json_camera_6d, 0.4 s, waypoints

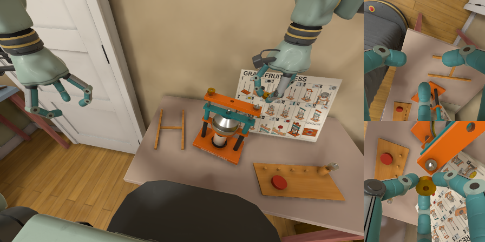R 259 -77 431, 0 68 73, 23 -71 66, 22, tips 0 -17 146, 17 10 146, -18 10 146. L -302 -40 392, 0 68 74, -63 -57 53, 50, tips 0 33 133, 28 -16 134, -28 -16 134. Base. Camera 600, 0 -68 -73
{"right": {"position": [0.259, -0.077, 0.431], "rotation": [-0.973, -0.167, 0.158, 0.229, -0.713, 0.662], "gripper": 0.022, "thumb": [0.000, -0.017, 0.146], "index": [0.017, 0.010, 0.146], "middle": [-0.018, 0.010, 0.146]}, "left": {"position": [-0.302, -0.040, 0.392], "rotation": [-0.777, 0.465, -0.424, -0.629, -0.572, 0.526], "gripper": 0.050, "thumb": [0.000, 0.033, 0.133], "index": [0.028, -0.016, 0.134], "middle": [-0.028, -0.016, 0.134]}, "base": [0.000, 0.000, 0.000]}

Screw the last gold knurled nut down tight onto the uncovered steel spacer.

{"right": {"position": [0.246, -0.084, 0.436], "rotation": [-0.987, -0.117, 0.111, 0.161, -0.729, 0.666], "gripper": 0.008, "thumb": [0.000, -0.005, 0.140], "index": [0.001, 0.003, 0.138], "middle": [-0.002, 0.002, 0.138]}, "left": {"position": [-0.301, -0.040, 0.392], "rotation": [-0.777, 0.466, -0.423, -0.629, -0.572, 0.526], "gripper": 0.050, "thumb": [0.000, 0.033, 0.133], "index": [0.029, -0.016, 0.134], "middle": [-0.028, -0.016, 0.134]}, "base": [0.000, 0.000, 0.000]}
